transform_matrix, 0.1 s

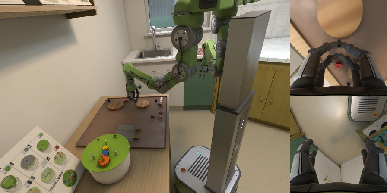R 252 -385 85, 0 0 -100, 0 100 0, 126, tips 18 -74 147, 18 74 147, -18 74 147, -18 -74 147. L 529 233 40, 0 0 -100, -22 98 0, 9, tips 18 14 146, 18 -12 146, -18 -6 146, -18 5 146. Base. Camera -328 855 647, 66 -57 -49, -70 -71 -12
right matrix: -1.000 0.000 -0.001 0.252 0.000 1.000 0.001 -0.385 0.001 0.001 -1.000 0.085; gripper: 0.126; thumb: 0.018 -0.074 0.147; index: 0.018 0.074 0.147; middle: -0.018 0.074 0.147; ring: -0.018 -0.074 0.147
left matrix: -0.975 -0.220 0.003 0.529 -0.220 0.975 -0.001 0.233 -0.003 -0.002 -1.000 0.040; gripper: 0.009; thumb: 0.018 0.014 0.146; index: 0.018 -0.012 0.146; middle: -0.018 -0.006 0.146; ring: -0.018 0.005 0.146
base: 0.000 0.000 0.000

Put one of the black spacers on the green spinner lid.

right matrix: -1.000 0.000 -0.001 0.251 0.000 1.000 0.000 -0.385 0.001 0.000 -1.000 0.085
left matrix: -0.975 -0.220 0.000 0.518 -0.220 0.975 -0.001 0.271 0.000 -0.001 -1.000 0.063; gripper: 0.000; thumb: 0.018 0.007 0.144; index: 0.018 -0.002 0.142; middle: -0.018 0.004 0.142; ring: -0.018 -0.005 0.142
